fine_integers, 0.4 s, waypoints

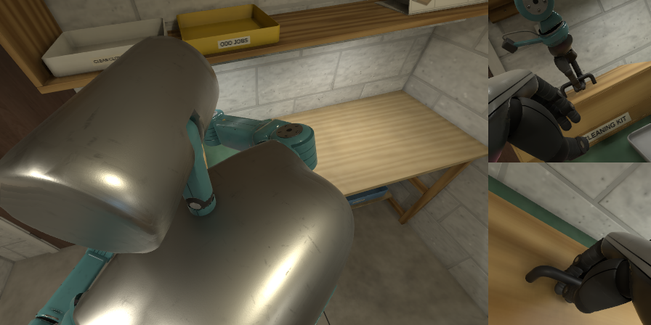R 618 -143 910, -2 3 -100, 59 -80 -4, 0, tips 14 53 120, 22 49 122, 4 50 123. L 481 12 899, 21 -60 -77, -68 47 -56, 20, tips 15 -30 124, 21 -64 125, 4 -65 125. Base. Camera -112 71 1609, 48 -47 -75, -74 -67 -6
61781,-14258,90966,-29477,-9701,162,0,1414,5273,11954,2185,4859,12242,420,4951,12279,48092,1217,89921,11880,-26426,10435,1989,1503,-2954,12404,2118,-6426,12532,425,-6460,12514,0,0,0

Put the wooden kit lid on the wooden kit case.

61802,-14266,89834,-29486,-9707,152,0,1914,6778,11151,1930,3417,11501,488,4344,11961,48070,1224,89931,11879,-26426,10439,2001,1502,-2964,12411,2116,-6447,12537,424,-6413,12467,2,11,-1
